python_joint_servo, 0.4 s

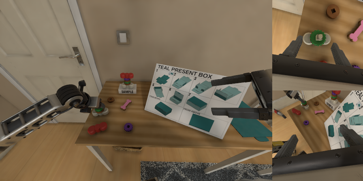R joints -20 48 71 144 -65 92 -21, 267 -289 302, 59 58 -56, 76 -64 14, 110. L joints 52 39 -60 113 -139 84 49, 494 135 90, 49 -10 -87, -20 -98 0, 75. Torso joints 380. Base. Camera 123 -17 483, 75 -16 -64, -20 -98 0
right.servo_j([-0.353, 0.833, 1.247, 2.511, -1.143, 1.605, -0.361])
right.gripper.move(0.110)
left.servo_j([0.901, 0.685, -1.044, 1.964, -2.422, 1.466, 0.854])
left.gripper.move(0.075)
torso.move(0.380)
base.move(0.000, 0.000, 0.000)

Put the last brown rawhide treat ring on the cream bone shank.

left.servo_j([0.987, 0.497, -1.060, 1.751, -2.591, 1.591, 1.068])
